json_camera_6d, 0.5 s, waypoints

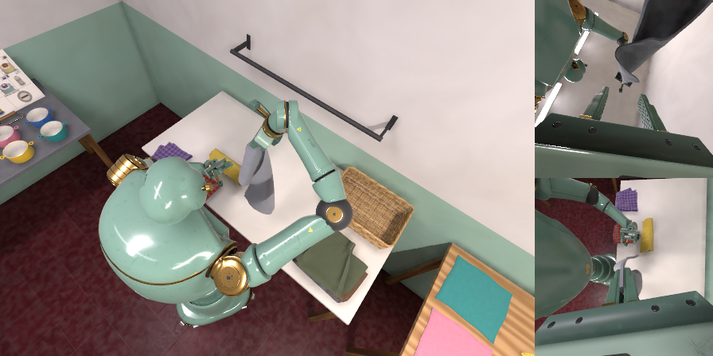R -44 -117 889, -47 26 84, 42 -77 48, 3. L -190 -46 1181, 53 2 -85, 70 -56 43, 52. Base. Camera 1288, 6 -51 -86
{"right": {"position": [-0.044, -0.117, 0.889], "rotation": [-0.776, -0.579, -0.251, 0.422, -0.771, 0.476], "gripper": 0.003}, "left": {"position": [-0.190, -0.046, 1.181], "rotation": [0.469, 0.827, 0.311, 0.704, -0.562, 0.434], "gripper": 0.052}, "base": [0.000, 0.000, 0.000]}

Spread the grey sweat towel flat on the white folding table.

{"right": {"position": [-0.044, -0.119, 0.890], "rotation": [-0.834, -0.424, -0.352, 0.212, -0.836, 0.505], "gripper": 0.001}, "left": {"position": [-0.180, -0.040, 1.161], "rotation": [0.441, 0.871, 0.217, 0.756, -0.490, 0.433], "gripper": 0.052}, "base": [0.000, 0.000, 0.000]}
